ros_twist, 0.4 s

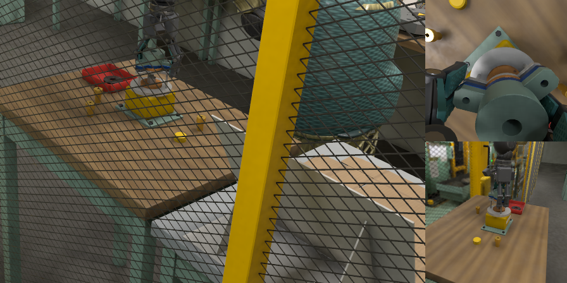R 674 -136 139, 0 0 -100, 42 -91 0, 81. Camera 1785 897 726, -71 -53 -46, -64 76 12

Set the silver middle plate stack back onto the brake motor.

twist: {linear: {x: 0.000, y: 0.000, z: -0.023}, angular: {x: 0.00, y: 0.00, z: 0.00}}
gripper: {position: 0.070}
